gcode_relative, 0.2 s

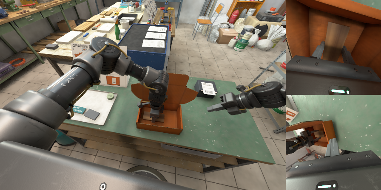R 484 -251 169, 11 57 -81, 4 -82 -57, 0. L 465 18 29, 0 0 -100, 100 5 0, 54. Base. Head 12 50. Camera 127 16 632, 63 13 -77, 21 -98 0

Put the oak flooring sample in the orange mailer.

T2 G91 G1 X-0.4 Y-0.3 Z-7.6 A0.1 B0.3 C0.5 S68.0
